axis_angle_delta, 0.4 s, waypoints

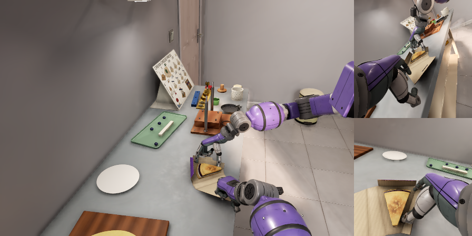R 506 -337 15, 14 38 -91, 95 -32 1, 55, tips 18 -1 124, 16 93 126, 6 43 73, -10 41 65. L 438 -113 36, 13 -21 -97, -52 82 -25, 27, tips 16 -18 106, 16 -76 107, 6 -43 74, -10 -40 66. Base. Camera 520 534 703, 11 -87 -48, -99 -10 -3

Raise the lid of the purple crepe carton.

right position: -0.1 0.1 -0.9; rotation: -0.04 0.99 0.09 0.5; gripper: 5.5; thumb: -0.2 0.0 0.0; index: 0.0 0.2 -0.1; middle: 0.0 0.0 -0.1; ring: 0.0 0.0 0.0
left position: 0.3 -0.8 0.1; rotation: 0.45 0.89 -0.07 0.1; gripper: 2.7; thumb: 0.0 0.0 0.0; index: 0.0 0.0 0.0; middle: 0.0 0.0 0.0; ring: 0.0 0.0 0.0
base: 0.0 0.0 0.0
